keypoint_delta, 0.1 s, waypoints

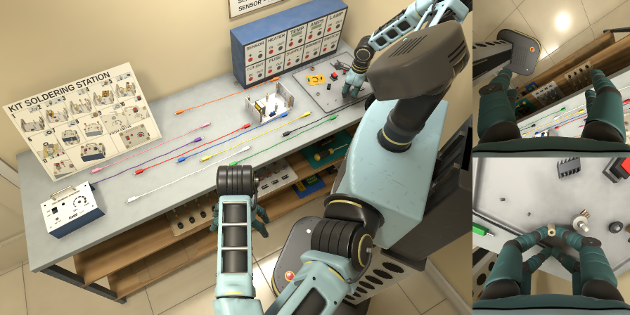R 410 932 890, 0 100 1, 53 -1 85, 5, tips 19 -10 131, 19 12 131, -19 6 130, -19 -5 130. L -31 747 283, -1 100 0, -99 -1 14, 112, tips 19 66 131, 19 -66 131, -19 -66 131, -19 66 131. Base. Camera 963, -4 84 54, 100 5 0

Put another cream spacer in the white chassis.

R491452500502501504496501495t500513494i500480491m500483491r500516491 L500500500 B500499500
